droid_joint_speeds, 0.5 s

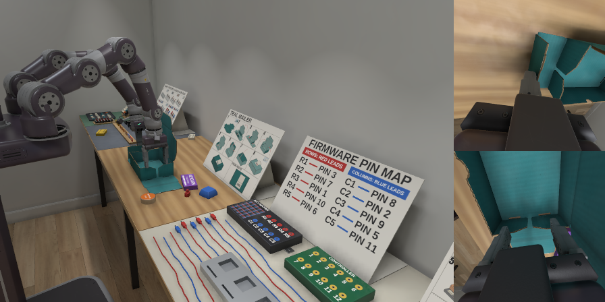R joints -12 63 -9 106 0 19 -70, 466 -100 875, 0 0 -100, 99 -14 0, 76. L joints 7 58 21 67 21 40 -35, 524 193 864, -5 -24 -97, -18 -95 24, 0. Torso joints 782. Base. Camera -109 -1305 1396, 59 74 -34, 78 -62 1

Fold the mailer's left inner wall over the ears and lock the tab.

[0.00, 0.00, 0.00, 0.00, 0.00, 0.00, 0.00, 0.19, 0.04, 0.22, -0.01, -0.17, 0.13, 0.05, -0.15, 1.00, 0.000, 0.000, 0.000, 0.000]
